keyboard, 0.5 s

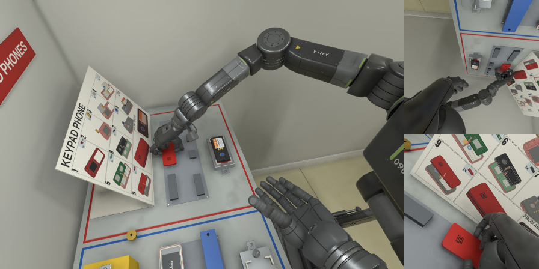R -140 612 458, 0 100 0, -98 0 -20, 26, tips 16 18 107, 16 76 108, 6 44 68, -10 40 61, -20 39 55. L 87 345 167, -72 -17 67, -31 -79 -53, 96, tips 15 25 116, 21 -117 117, 4 -119 118, -13 -119 114, -27 -113 96. Base. Camera 1470, -2 74 67, 100 3 0

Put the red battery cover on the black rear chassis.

R> d45 r44 x15 middle 0 0 -3 ring 0 1 -2 little -1 1 -2
